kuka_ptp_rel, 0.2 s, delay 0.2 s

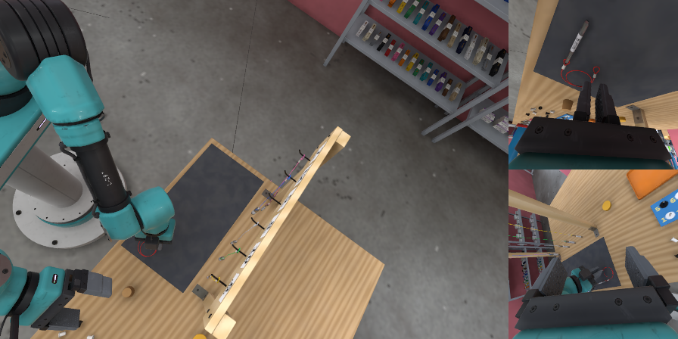R joints -3 19 119 56 -16 153, 595 -262 253, 77 4 -64, -40 -75 -53, 94. L joints -27 60 94 -9 23 -42, 632 -104 42, 8 -32 -95, 97 24 0, 11. Camera 764 -145 897, 6 39 -92, 93 32 20

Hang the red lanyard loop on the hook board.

L: PTP_REL {A1 -0.04, A2 1.86, A3 -0.72, A4 -1.87, A5 -0.99, A6 3.31}
